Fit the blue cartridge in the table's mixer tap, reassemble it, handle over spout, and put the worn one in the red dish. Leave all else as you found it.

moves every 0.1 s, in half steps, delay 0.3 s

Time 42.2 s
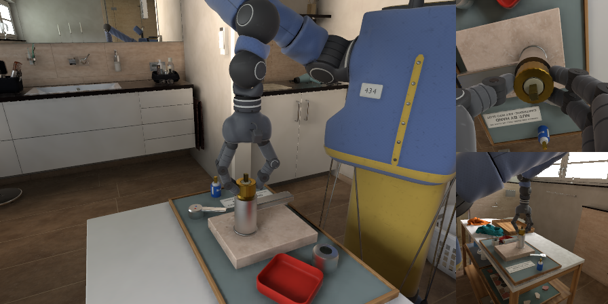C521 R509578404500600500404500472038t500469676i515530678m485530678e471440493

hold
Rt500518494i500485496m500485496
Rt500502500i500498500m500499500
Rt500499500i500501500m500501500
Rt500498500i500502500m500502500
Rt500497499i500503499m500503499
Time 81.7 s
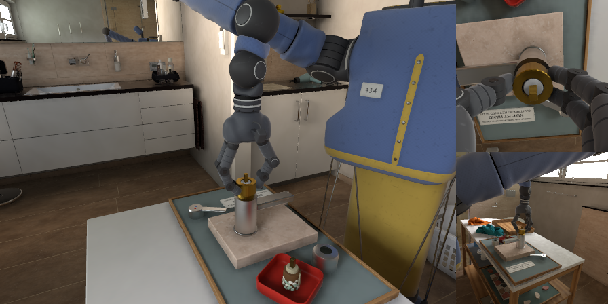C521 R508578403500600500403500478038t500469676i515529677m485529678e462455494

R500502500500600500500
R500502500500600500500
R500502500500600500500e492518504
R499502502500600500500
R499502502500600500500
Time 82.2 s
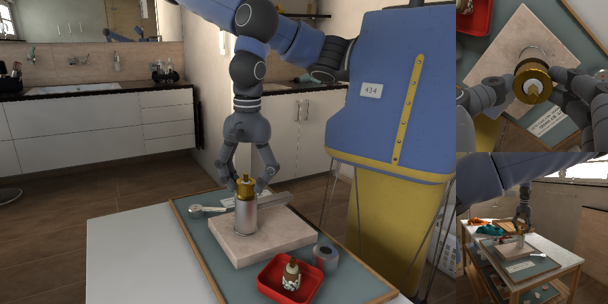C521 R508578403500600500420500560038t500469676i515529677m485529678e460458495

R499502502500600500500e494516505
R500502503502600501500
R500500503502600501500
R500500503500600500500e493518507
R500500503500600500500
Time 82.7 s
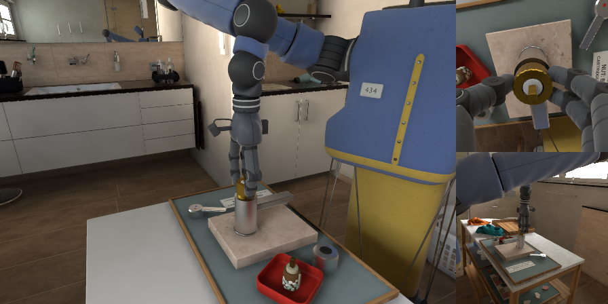C521 R508578403500600500498500600038t500469676i515529677m485529678e459461495

R502500504500600503500
R502500504502600501500e496514502
R502500504502600501500
R502500504502600501500e495512504
R502500504502598501500
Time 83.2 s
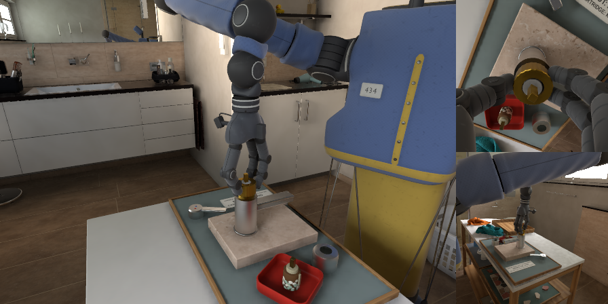C521 R508578404500600500577500564038t500469676i515529677m485529678e458464495

R503500502502596501500e496506502
R503500502502596501500e507480500
R503500502500598503500e507480500
R503500502500600503500e500498503
R503500502500600500500
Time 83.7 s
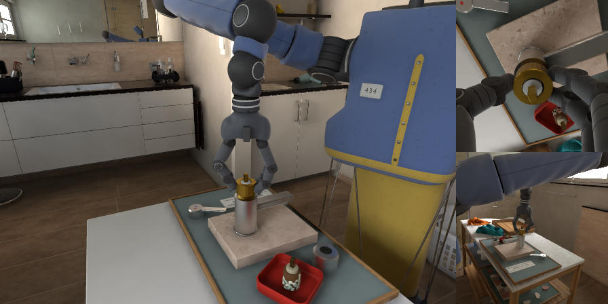C521 R508578404500600500598500480038t500469675i515529678m485529678e458463495

R504500501500600500500e494514501
R504500501502600501500
R504500501502600501500e497510498
R504500501502584501500
R504500501502546501500
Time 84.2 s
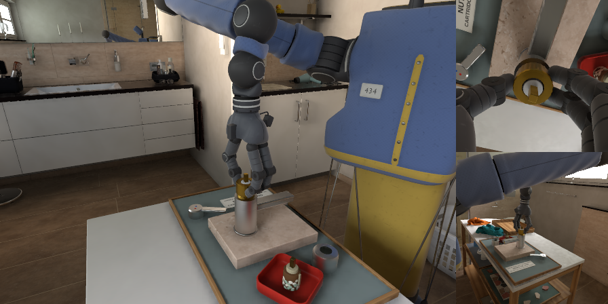C521 R508578404500600499546499411038t500469676i515529678m485529678e458464495

R503500500500516500500
hold
hold
Rt500520494i500484495m500484495e504492498
R503498500t500503499i500497499m500497499
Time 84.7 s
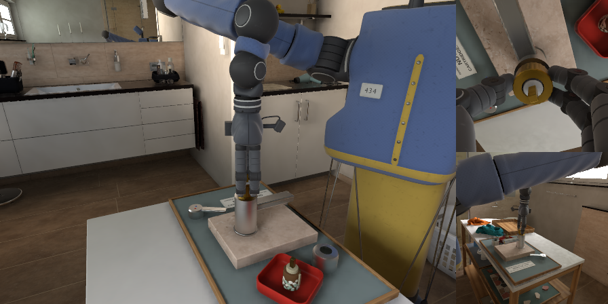C521 R508578404500600499499499400038t500469676i515529678m485529678e458465496

Rt500499500i500501500m500501500e504490501
Rt500498500i500502500m500502500
Rt500497500i500503500m500503500
R503498502501494498500t500494500i500507500m500508500e503494502
R502498501501466498500t500492500i500508500m500509500e509480501
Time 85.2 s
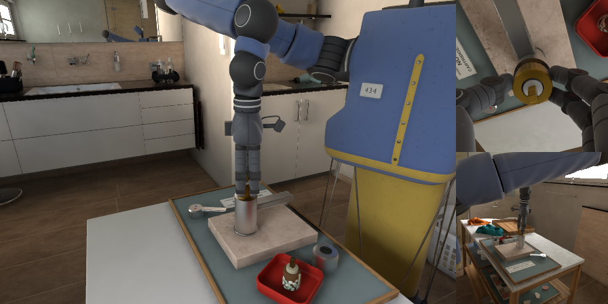C521 R508578404500600499499499400042t500466676i515530678m485531678e459462495

R502496501500434500500t500496500m500506500
R503496500500416500500
R500498500500408500500t500500501e502494504
R500498500500404500500
R502496501500404500500e502490504
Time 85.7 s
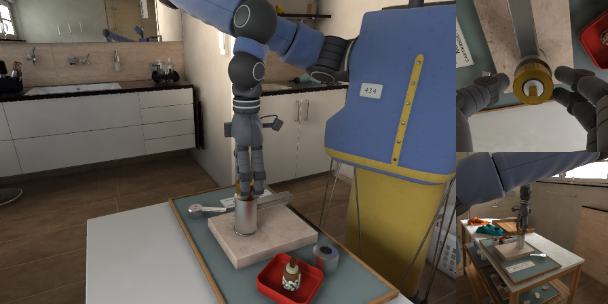C521 R508579404500600500531500405057t500459676i515539678m485539678e460459495

R503496500498404499500
R501496498498404499500e504494501
R501498498500404500500
R501498498500404500500e506488499
R501498498500402500500
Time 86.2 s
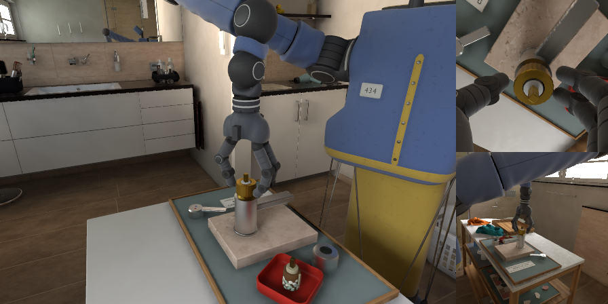C521 R508578404500600500593500462058t500459677i515539678m485539678e461456495

R502496497498404499500
R504498498498406499500
R503498500500406500500
R503498500499406502500
R504498498500406500500
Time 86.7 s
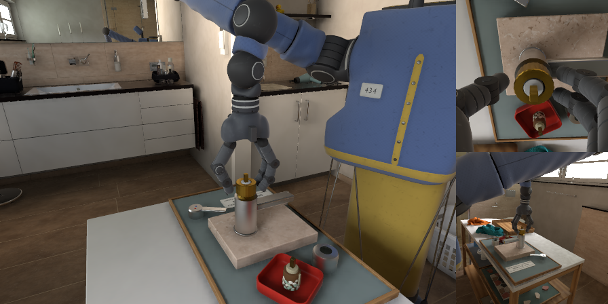C521 R508578403501600500588499547058t500459677i515539678m485539678e463454495

R506498499500402500500e502496501
R504496498498400499500
R506496499498398499500e505490503
R504496501500398500500
R504498501500398500500e507488497
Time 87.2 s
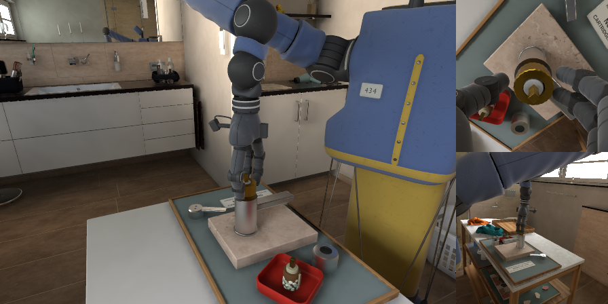C521 R508579403500600500520500598058t500459677i515539678m485539678e463452494

R504498501500400500500
R504496501498400499500e506490502
R504496501498400499500
R503498502500398500500e504490501
R503498502500398500500
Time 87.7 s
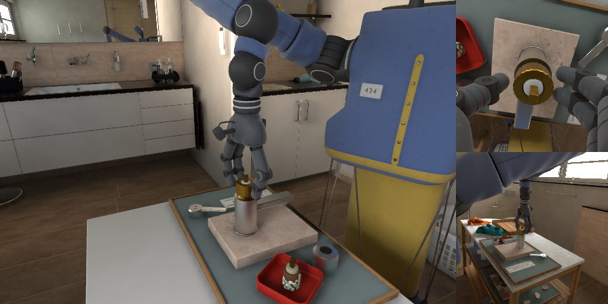C521 R508578403500600500433500575058t500459677i515539678m485539678e466448493

R504496501500400500500e506488502
R503498502500402500500
R503498502500424500500e506490502
R503498502501464498500
hold
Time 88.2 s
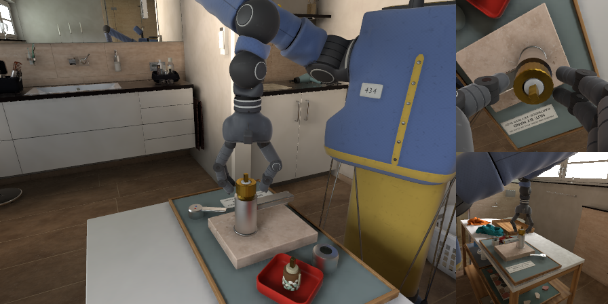C521 R509578403500600500400500492058t500459677i515539678m485539678e468445493

R503498500500500500500
hold
Rt500509500i500492500m500492500
R503496500500502500500t500512500i500488500m500488500
Rt500512500i500488500m500488500
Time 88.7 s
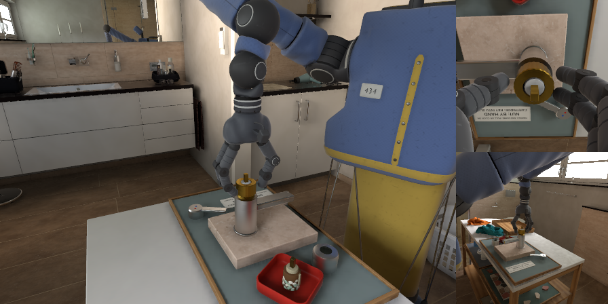C521 R509579404500600500405500467058t500459677i515539678m485539678e468444493

Rt500504499i500498500m500498500
Rt500515495i500490497m500490497
Rt500526489i500481493m500481493
R503498500500522500500t500531487i500477492m500476492
R503498500500558500500t500533486i500474491m500474491
R501496498500586500500e490514503
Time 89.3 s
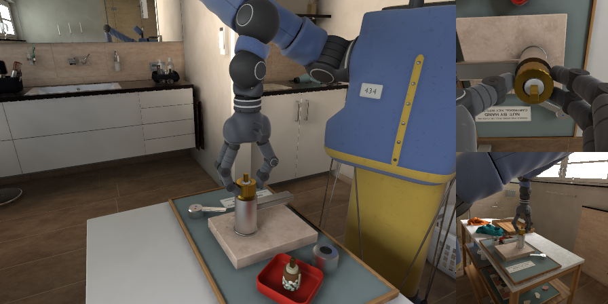C521 R509578404500600500405500468039t500469676i515531678m485531678e468444493

R501496498502596501500
R501496498500598503500
R501496498499600502500e491518506
R501496498500600500500
R501496498502600501500
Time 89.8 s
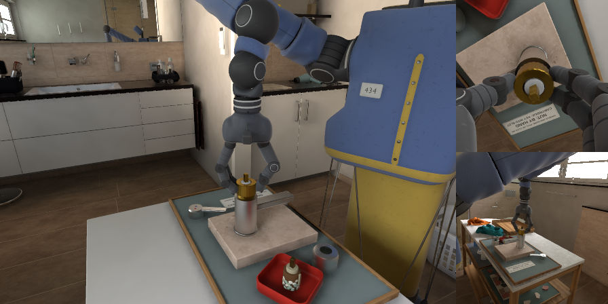C521 R509579403500600500405500530038t500470676i515530677m485530677e466447493

R501496498502600501500e492516501
R501496498500602503500
R500496500500602503500e492514504
R500496500502602501500
R500496500500600500500e491516506
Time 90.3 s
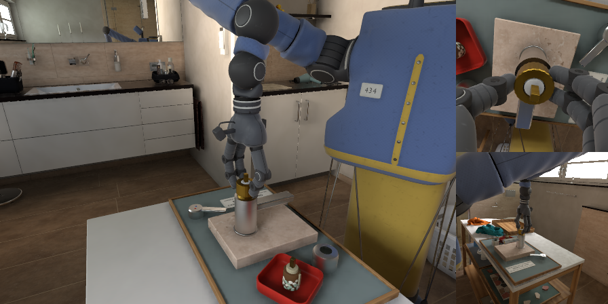C521 R508579403501600500466500594038t500470676i515530677m485530678e464451493

R502496501500600500500
R502496501502602501500e493514503
R502498501502600501500
R502496501502598501500e493514503
R502496501502596501500
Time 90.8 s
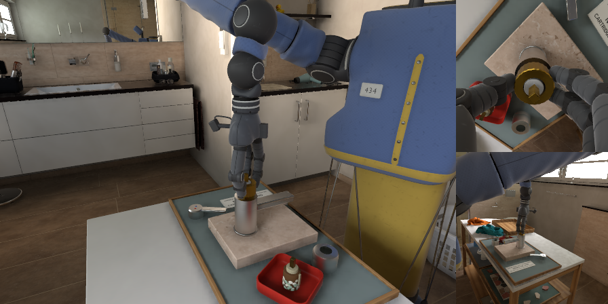C521 R508579403501600499554500584038t500470676i515530677m485530678e462454494

R502498501502598501500e493514503
R503496502502596501500
R503496502500596500500e494514505
R503498502500598500500
R503498502500596500500e494514505
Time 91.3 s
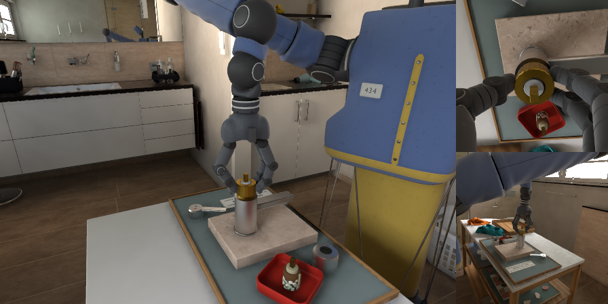C521 R508579403500600500600500510038t500470676i515530677m485531677e461457495

R504496501502596501500
R504496501502596501500
R504498501500598500500e494514505
R504498501500598500500
R504498501502596501500
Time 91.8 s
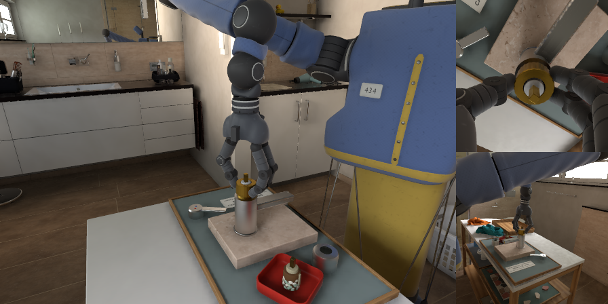C521 R508579404500600500571500430038t500470676i515530677m485530677e459461495

R503498500502578501500e494512501
R503496500500542500500
hold
hold
Rt500526490i500479494m500479494e504492498
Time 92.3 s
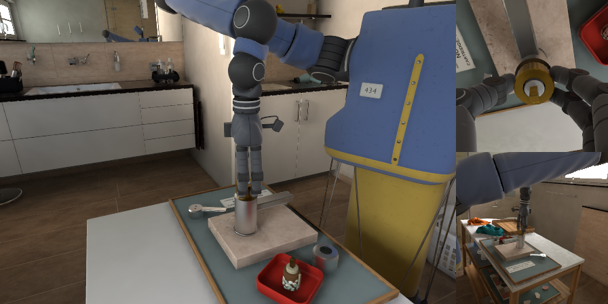C521 R508579404500600500500500400038t500470676i515530677m485530677e458463495

Rt500510497i500492498m500492498e510480500
Rt500499500i500501500m500501500
R503496500t500498500i500502500m500502500
Rt500498500i500503500m500503500
R503496500502494501500t500497500i500504500m500504500
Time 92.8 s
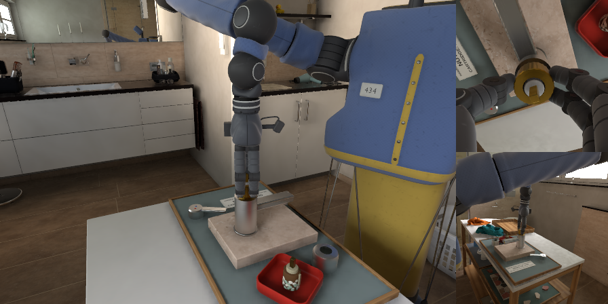C521 R508579404500600500498500400039t500469676i515531678m485531678e460460495

R503496500500466500500t500492500i500507500m500507500e508482499
R503498500500434500500m500505500
R502498501500416500500e505488503
R500498500500408500500i500501500
R500496500500406500500m500501500e503492502
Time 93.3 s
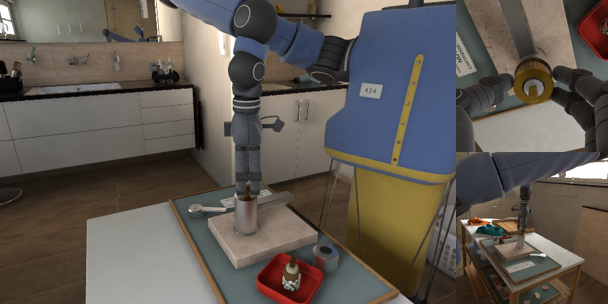C521 R508579404500600500515500401052t500462676i515537678m485537678e461457495

R503498500498404499500e505488503
R504498498498404499500
R502498497500406500500
R501496498500406500500e494510501
R501496498500406500500
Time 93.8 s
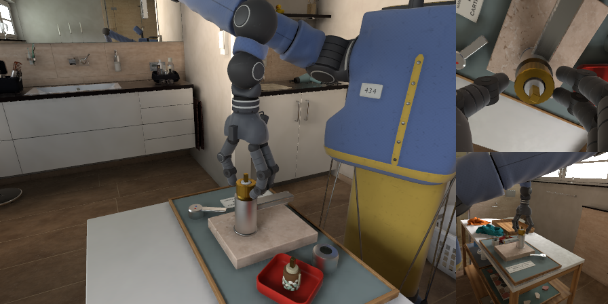C521 R508579404500600500584500446058t500459676i515539678m485539678e463453495

R503498500500404500500
R504498498500404500500e504492501
R506498499498404499500
R504496498498404499500e506490502
R504496498500402500500
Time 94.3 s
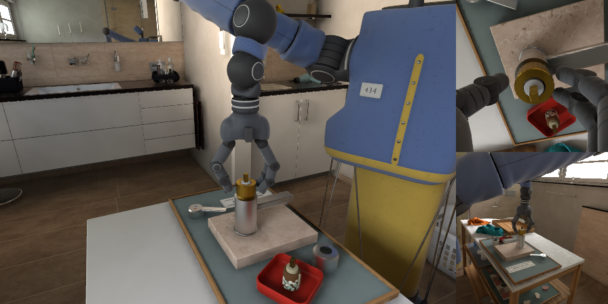C521 R508579403500600500596500529058t500459676i515539678m485539678e463453494

R504498498500400500500e505488496
R504500501500398500500
R504498501498398499500e505490503
R504496501498400499500
R504496501498400499500e506488502
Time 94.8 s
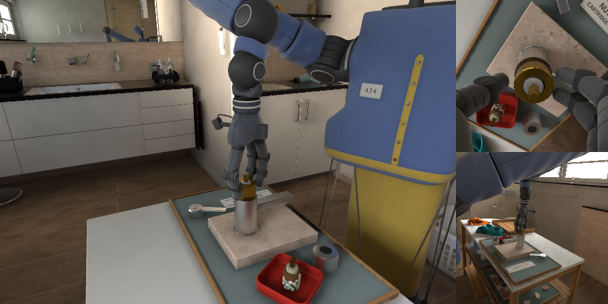C521 R508579403500600500536500593058t500459676i515539678m485539678e465450493

R504498501500398500500
R506498499500398500500
R504498501500400500500e506490502
R503496502498400499500
R503496502498400499500e507488505
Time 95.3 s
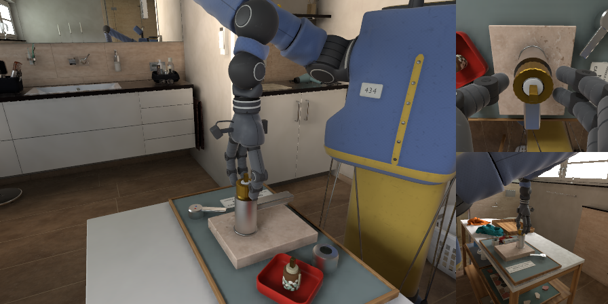C521 R509579403500600500447500585058t500459676i515539678m485539678e467446492

R503498502500400500500
R503498502500400500500e507488497
R503498502500402500500
R503496502500428500500
R504498501500466500500
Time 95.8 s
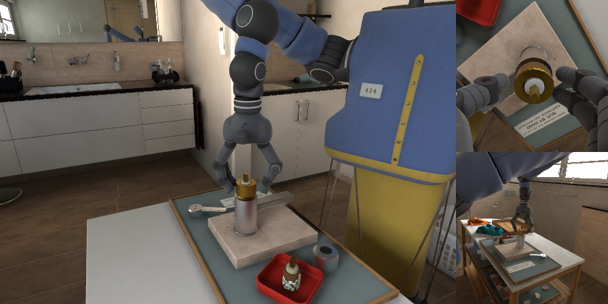C521 R509579404500600500400500510058t500459676i515539678m485539678e469442492

R503498500
R503498500500500500500
hold
Rt500509500i500491500m500491500
R503496500500502500500t500511500i500488500m500489500
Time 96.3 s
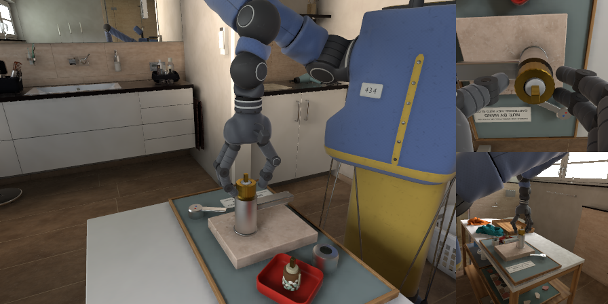C521 R509579404500600500405500468058t500459676i515539678m485539678e470441492

Rt500511500i500488500m500489500
Rt500502500i500498500m500498500
Rt500512496i500491497m500491497
Rt500524490i500481493m500481493
R503498500500524500500t500530487i500476491m500476491e499504502
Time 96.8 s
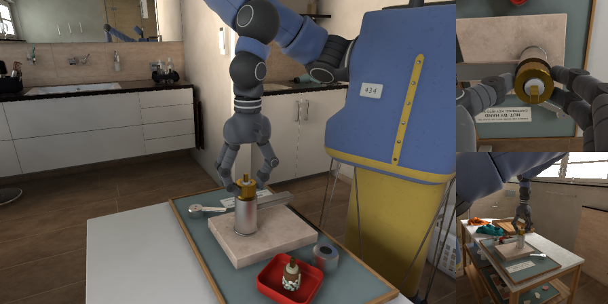C521 R509579404500600500405500469042t500468677i515532678m485532678e470441492

R503498500500562500500i500477492m500477492
R503496500500590500500t500531487i500474492m500474492
R503496500502600501500e489516502
R501496498502600501500
R502496497502600501500e489516502
R501496498500602500500
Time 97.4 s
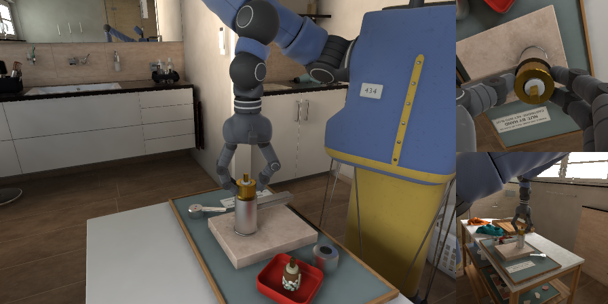C521 R509579403500600500401500516038t500470675i515530677m485531677e469443492

R501496498499602502500e490518507
R500498500499602502500
R503496500502602501500e490516503
R500496500502602501500
R502498501502600501500e489514505
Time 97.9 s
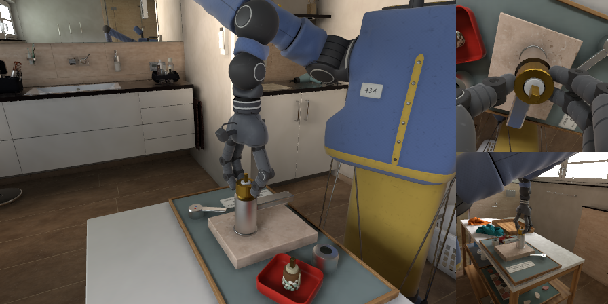C521 R508579403500600500453500588038t500470675i515530678m485530678e466447493

R502498501499600502500
R502498501499602502500e490516507
R502498501500600500500
R502498501502600501500e490518503
R502498501502598501500
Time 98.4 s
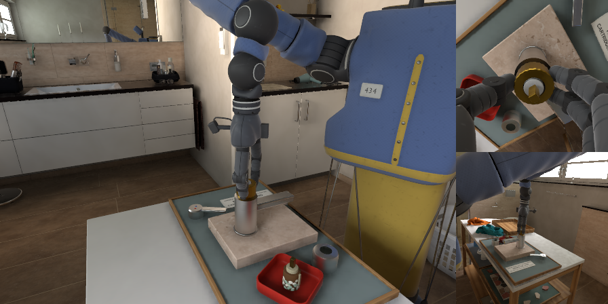C521 R508579403500600500542500591038t500470675i515530678m485530678e464451494

R503498502502596501500e492514504
R503498502500596500500
R503498502500596500500e494512505
R503498502502598501500
R503498502502596501500
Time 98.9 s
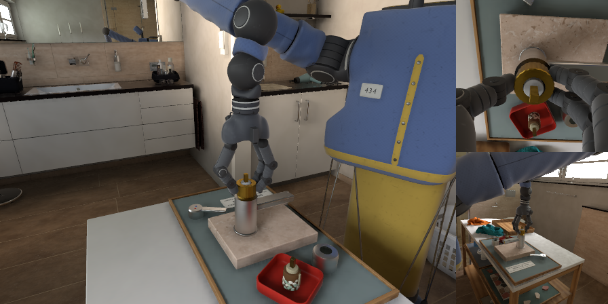C521 R508579403500600500597500523038t500470675i515530678m485530678e462455494

R503498502500596503500e492516504
R503498502500596503500
R504498501502596501500e494512501
R504498501500596500500
R504498501500598500500e495512504
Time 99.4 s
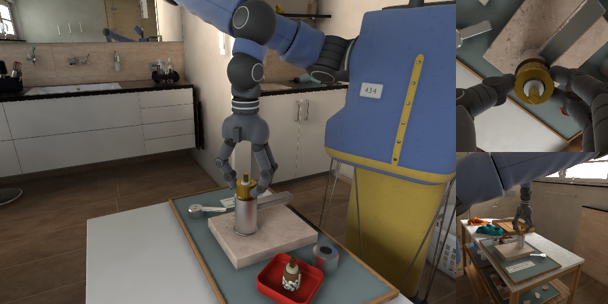C521 R508579404500600500580500440038t500470675i515530678m485531678e461457495

R504498501502598501500
R504498501502572501500
R504498501502534501500
hold
hold
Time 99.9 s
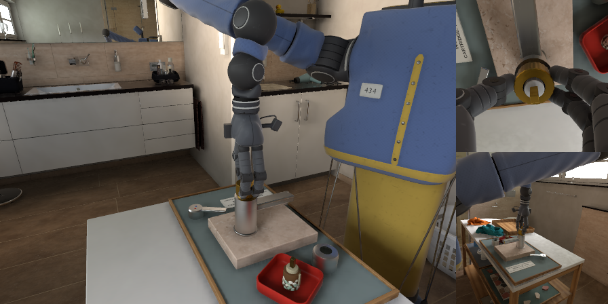C521 R508579404500600500505500400038t500470675i515530678m485530678e460460495

R503496500t500522493i500481495m500481495
Rt500507498i500494499m500494499
Rt500499500i500501500m500501500
Rt500498500i500502500m500502500
Rt500497500i500503500m500503500
R503496500500494500500t500496500i500505500m500504500
R503496500500462500500t500493500i500508500m500507500
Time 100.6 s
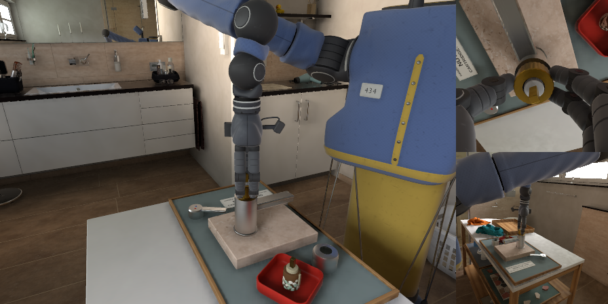C521 R508579404500600500498500400042t500467676i515532678m485533678e460460495

R502498501500426500500i500506500m500505500e502494504
R500498500500406500500t500496501i500503500
R501496498500404500500e503490502
R501498498500404500500
R501498498500404500500e503492502
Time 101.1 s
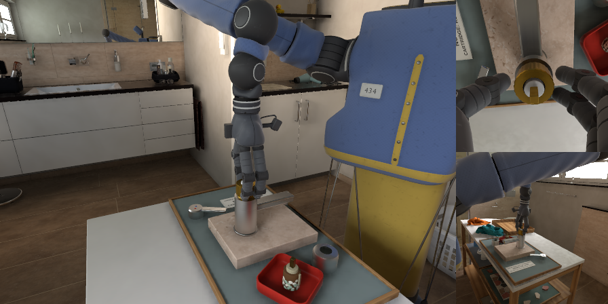C521 R508579404500600500541500409056t500460676i515539678m485539678e460459495

R501498498500404500500
R501496498500404500500e503490502
R503498500500404500500
R504498498500404500500e503492500
R504498498501404498500e504490501
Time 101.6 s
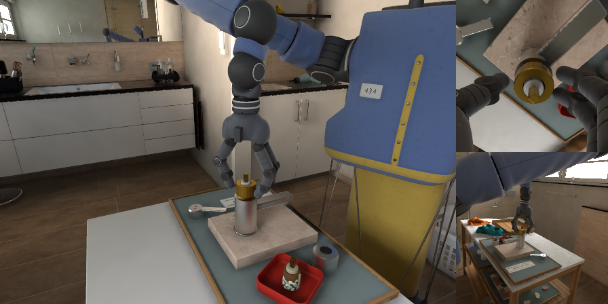C521 R508579404500600500597500474057t500459677i515539678m485539678e462456495

R502496497498404499500
R504498498498402499500e504490501
R504498498500402500500
R504496498500400500500
R504498501500400500500e504494501
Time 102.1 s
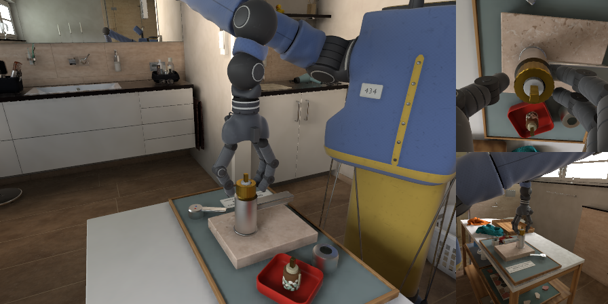C521 R508579403500600500581500558057t500459677i515539678m485539678e463453494

R504498501498400499500e508486503
R506498499498400499500
R506496499498398499500
R504498501500398500500e506490499
R504498501500398500500
